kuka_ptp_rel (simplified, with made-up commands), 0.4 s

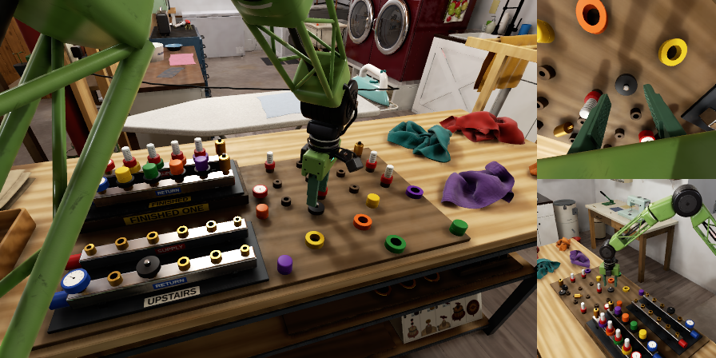R joints 19 38 94 0 48 -91, 848 -270 928, 0 0 -100, -95 30 1, 54. Torso joints 552. Base. Camera 302 -268 1367, 79 17 -59, 21 -98 0

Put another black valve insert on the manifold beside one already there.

PTP_REL {A1 -0.01, A2 0.14, A3 0.12, A4 0.00, A5 -0.24, A6 0.00}
